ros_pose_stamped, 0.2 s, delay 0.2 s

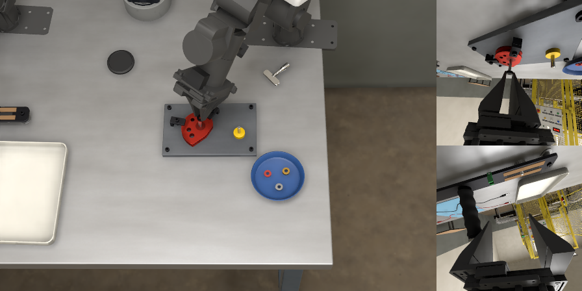R 289 -316 115, 79 17 -59, -13 99 10, 75. L 290 148 64, 55 -37 -75, 56 83 0, 13. Camera 897 286 1273, -41 -8 -91, -9 100 -5
right_pose: {position: {x: 0.2888, y: -0.3160, z: 0.1152}, orientation: {x: -0.037, y: 0.891, z: 0.076, w: 0.446}}
right_gripper: {position: 0.0750}
left_pose: {position: {x: 0.2896, y: 0.1476, z: 0.0641}, orientation: {x: 0.273, y: 0.895, z: -0.103, w: 0.336}}
left_gripper: {position: 0.0128}

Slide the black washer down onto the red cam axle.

left_pose: {position: {x: 0.2916, y: 0.1460, z: 0.0615}, orientation: {x: 0.273, y: 0.894, z: -0.105, w: 0.340}}
left_gripper: {position: 0.0028}
